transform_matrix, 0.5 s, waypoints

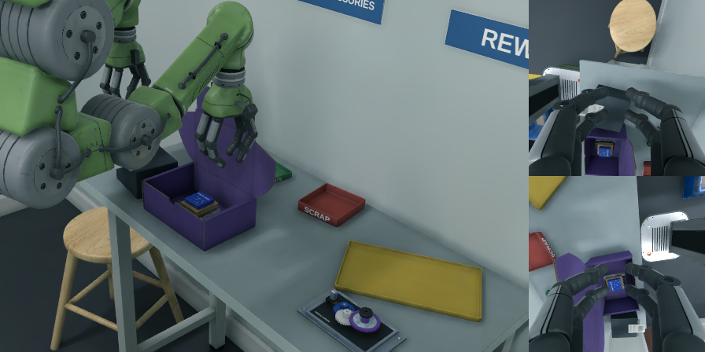R 458 -72 1015, -1 1 -100, -99 12 1, 24, tips 18 -20 147, 18 20 147, -18 20 147, -18 -20 147. L 482 347 983, -1 0 -100, 99 13 -1, 23, tips 18 20 147, 18 -19 146, -18 -19 146, -18 19 146. Base. Camera -231 -930 1581, 59 64 -48, 75 -66 5
right matrix: -0.117 -0.993 -0.013 0.458 -0.993 0.117 0.006 -0.072 -0.004 0.014 -1.000 1.015; gripper: 0.024; thumb: 0.018 -0.020 0.147; index: 0.018 0.020 0.147; middle: -0.018 0.020 0.147; ring: -0.018 -0.020 0.147
left matrix: -0.129 0.992 -0.007 0.482 0.992 0.129 0.004 0.347 0.005 -0.006 -1.000 0.983; gripper: 0.023; thumb: 0.018 0.020 0.147; index: 0.018 -0.019 0.146; middle: -0.018 -0.019 0.146; ring: -0.018 0.019 0.146
base: 0.000 0.000 0.000

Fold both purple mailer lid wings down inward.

right matrix: 0.045 -0.999 -0.004 0.549 -0.999 -0.045 0.003 -0.093 -0.003 0.004 -1.000 1.032
left matrix: -0.072 0.997 0.001 0.541 0.997 0.072 0.001 0.253 0.001 0.001 -1.000 0.995; gripper: 0.024; index: 0.018 -0.020 0.147; middle: -0.018 -0.020 0.147; ring: -0.018 0.020 0.147
